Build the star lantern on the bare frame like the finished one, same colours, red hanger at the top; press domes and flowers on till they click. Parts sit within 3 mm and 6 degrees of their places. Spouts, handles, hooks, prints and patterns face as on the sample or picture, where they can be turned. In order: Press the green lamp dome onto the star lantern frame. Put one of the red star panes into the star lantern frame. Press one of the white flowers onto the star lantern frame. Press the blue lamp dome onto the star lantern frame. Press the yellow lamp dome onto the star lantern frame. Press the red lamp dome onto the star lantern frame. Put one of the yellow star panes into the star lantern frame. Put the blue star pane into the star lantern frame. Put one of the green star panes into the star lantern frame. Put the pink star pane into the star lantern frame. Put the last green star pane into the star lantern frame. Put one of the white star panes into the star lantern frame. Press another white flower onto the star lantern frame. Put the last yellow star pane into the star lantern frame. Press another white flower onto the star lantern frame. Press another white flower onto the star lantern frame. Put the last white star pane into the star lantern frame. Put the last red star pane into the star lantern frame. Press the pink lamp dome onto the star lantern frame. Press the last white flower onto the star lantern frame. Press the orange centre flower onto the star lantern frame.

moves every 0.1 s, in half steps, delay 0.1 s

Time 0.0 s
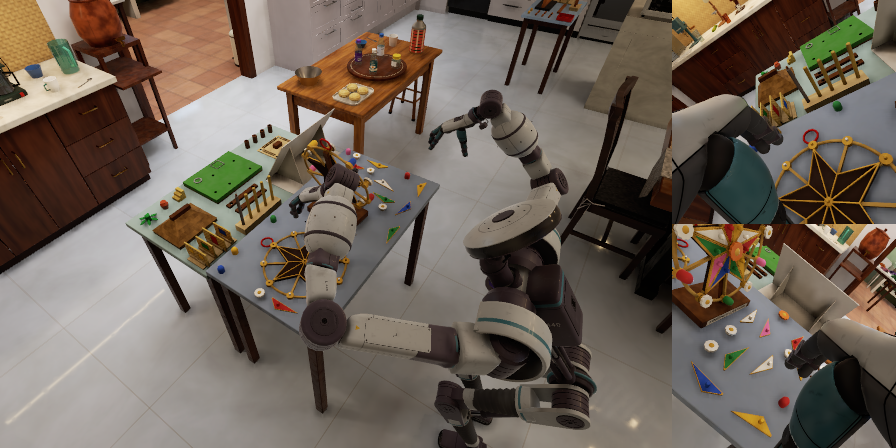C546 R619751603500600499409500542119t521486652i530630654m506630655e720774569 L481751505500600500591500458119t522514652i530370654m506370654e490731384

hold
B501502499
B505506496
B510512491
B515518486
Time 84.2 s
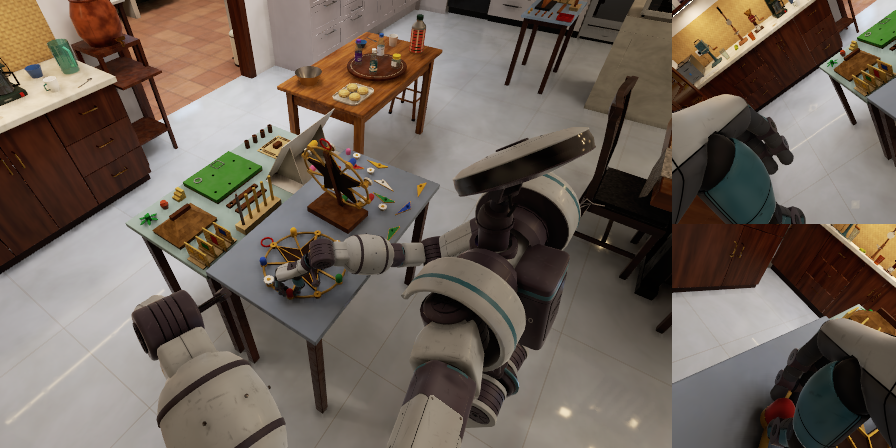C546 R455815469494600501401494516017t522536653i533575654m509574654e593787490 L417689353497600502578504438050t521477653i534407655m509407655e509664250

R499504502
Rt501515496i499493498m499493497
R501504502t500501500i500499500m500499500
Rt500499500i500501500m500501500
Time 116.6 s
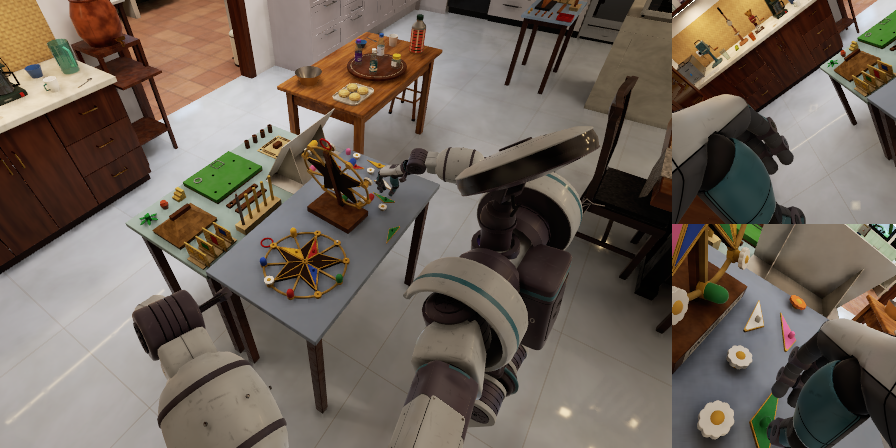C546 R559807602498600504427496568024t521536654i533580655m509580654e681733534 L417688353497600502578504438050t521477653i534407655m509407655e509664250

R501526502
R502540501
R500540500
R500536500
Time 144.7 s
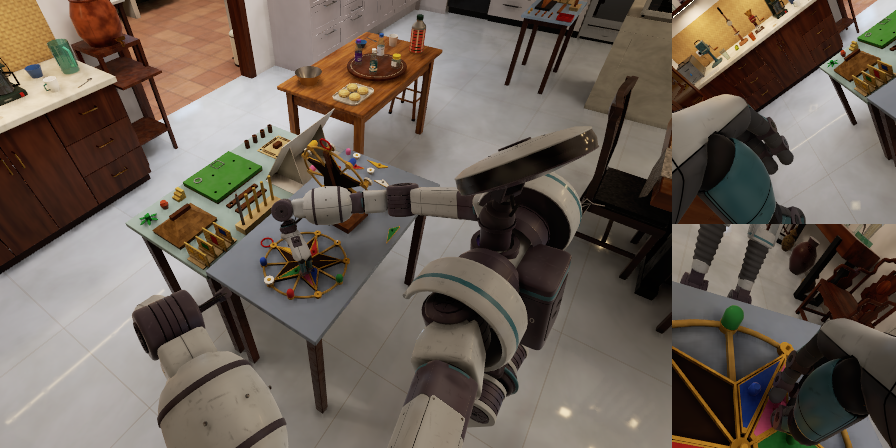C546 R466814495499600496540496408001t522548653i535572655m509567654e560744518 L417688353497600502578504438050t521477653i534407655m509407655e509664250

Rt500499500i500501500m500502500
Rt500499500i500501500m500502500
Rt500496500i500504500m500506500
Rt500493500i499506499m500511500
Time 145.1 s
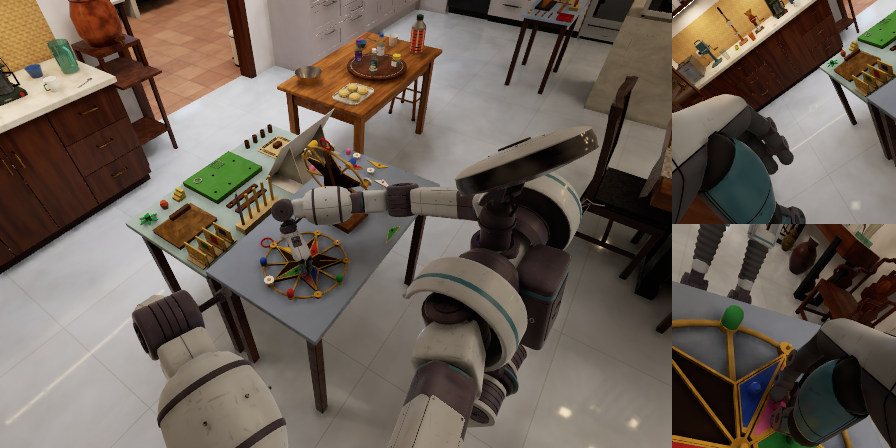C546 R466814495499600496540496408005t522547653i535575655m509569654e560744518 L417689353497600502578504438050t521477653i534407655m509407655e509664250

Ri499506499
Rt500496500i499502500m500504500
R502498499i500498500m500499500
R504492499
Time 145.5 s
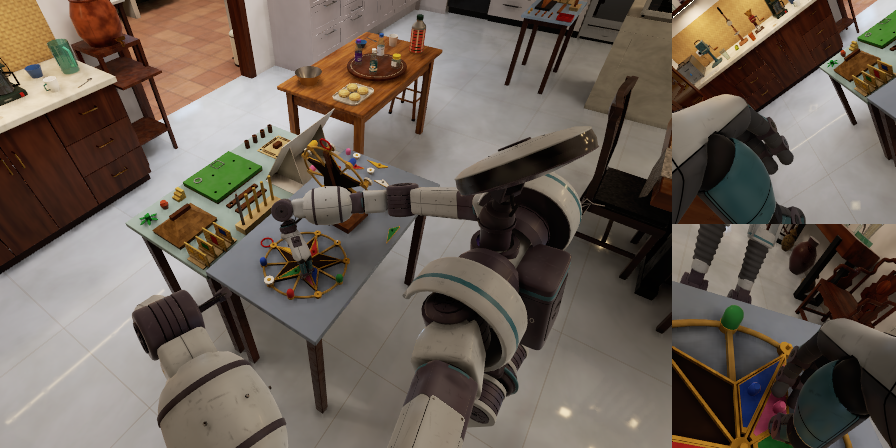C546 R466814495499600496540496408017t522541653i534579654m509577654e560744518 L417689353497600502578504438050t521477653i534407655m509407655e509664250

R506484498i500497500
R505474496
R501468498
R499466498
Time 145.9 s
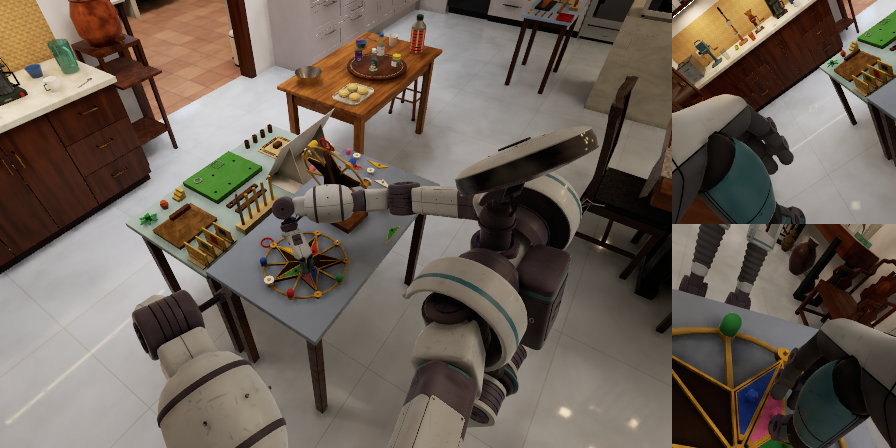C546 R467809495499600496540497408015t522540653i534576654m509576654e562743520 L417688353497600502578504438050t521477653i534407655m509407655e509664250

R500470500
hold
hold
R500500500
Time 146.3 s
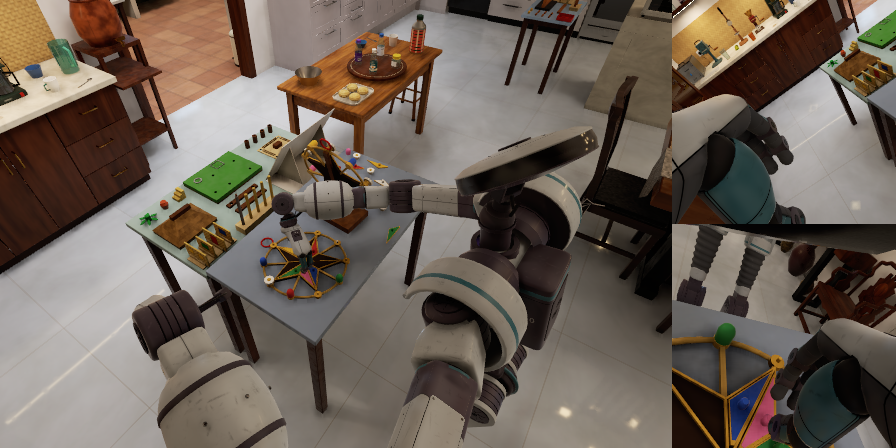C546 R467805495499600496540496408015t522540653i534576654m509576654e562742520 L417689353497600502578504438050t521477653i534407655m509407655e509664250

hold
hold
hold
Re500482513
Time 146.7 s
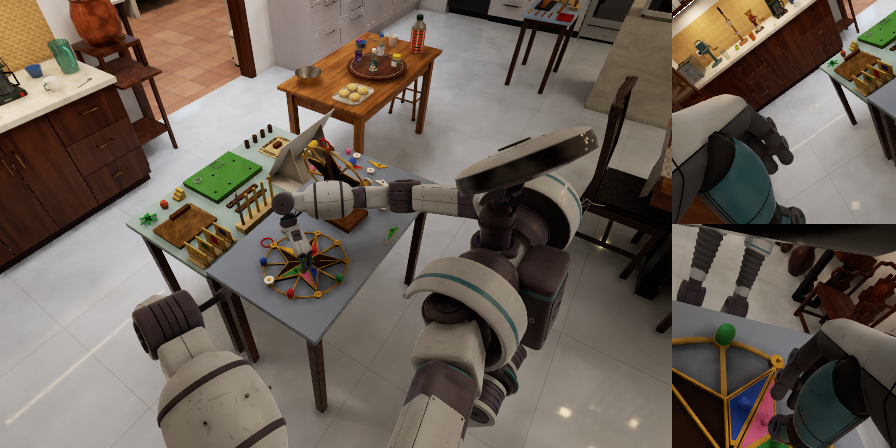C546 R467805495499600496540496408015t522540653i534576654m509576654e562742520 L417689353497600502578504438050t521477653i534407655m509407655e509664250

Re497460524
Re495446531
R500500500e491446528
R501502498e490446524
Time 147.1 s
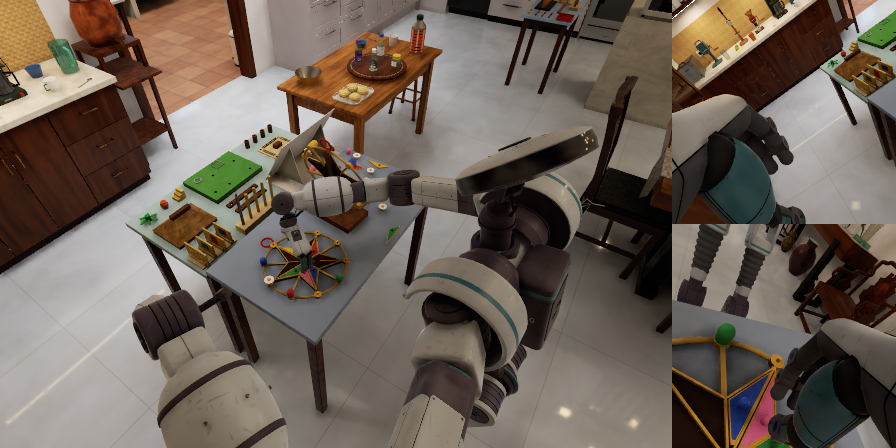C546 R467805495499600496540497408015t522540653i534576654m509576654e561733526 L417689353497600502578504438050t521477653i534407655m509407655e509664250

Re490444522
R500498500e487444519
Re486446515
Re483446511
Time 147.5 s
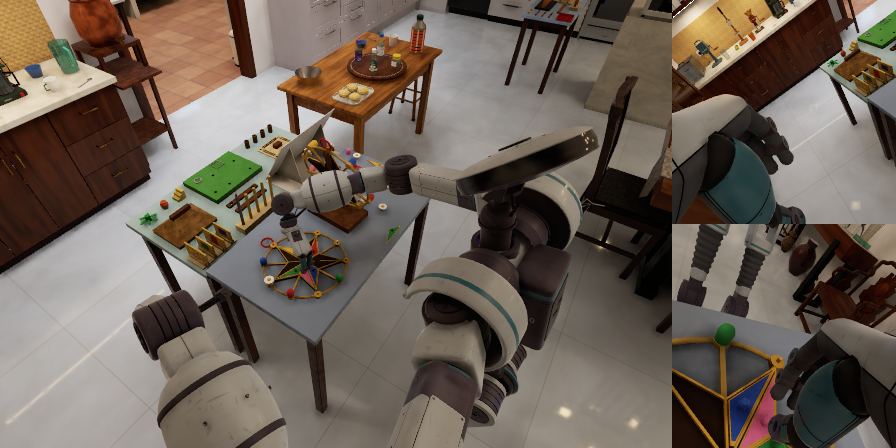C546 R467805494499600496540497408015t522540653i534576654m509576654e558722529 L417689353497600502578504438050t521477653i534407655m509407655e509664250

R500498500e482442510
Re481444506
R501500498498500499500e478446502
Re477448499
